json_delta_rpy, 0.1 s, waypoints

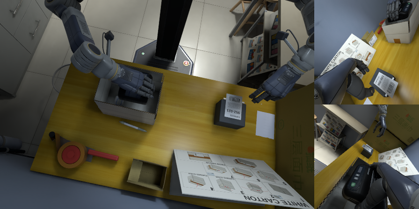R 488 -78 955, -8 7 -99, 0 100 7, 96, tips 15 -14 120, 20 112 119, 4 109 123, -13 111 119, -29 120 90. L 427 375 1002, 0 0 -100, -87 50 0, 47, tips 15 -16 124, 24 -78 125, 6 -78 125, -10 -40 66, -21 -39 59. Base. Camera 765 13 1645, -30 1 -95, -21 98 7

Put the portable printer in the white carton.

{"right": {"position": {"x": -0.9, "y": -0.4, "z": -22.8}, "rotation": {"roll": 0.3, "pitch": -0.4, "yaw": -0.5}, "grip": 0.98, "thumb": {"thumb_x": -2.9, "thumb_y": 20.0, "thumb_z": 4.0}, "index": {"index_x": 0.0, "index_y": -7.2, "index_z": 3.0}, "middle": {"middle_x": 0.6, "middle_y": -11.2, "middle_z": 1.0}, "ring": {"ring_x": 0.0, "ring_y": -6.1, "ring_z": 2.9}, "little": {"little_x": -0.1, "little_y": -0.1, "little_z": 0.1}}, "left": {"position": {"x": 0.2, "y": 0.2, "z": 0.0}, "thumb": {"thumb_x": 0.1, "thumb_y": -0.1, "thumb_z": 0.0}, "index": {"index_x": -0.3, "index_y": -0.2, "index_z": -0.3}, "middle": {"middle_x": 0.0, "middle_y": 0.1, "middle_z": 0.0}, "ring": {"ring_x": -0.1, "ring_y": 0.1, "ring_z": 0.0}, "little": {"little_x": 0.3, "little_y": 0.0, "little_z": 0.0}}, "base": {"forward": -0.3, "left": -0.4, "turn_left": 0.0}}
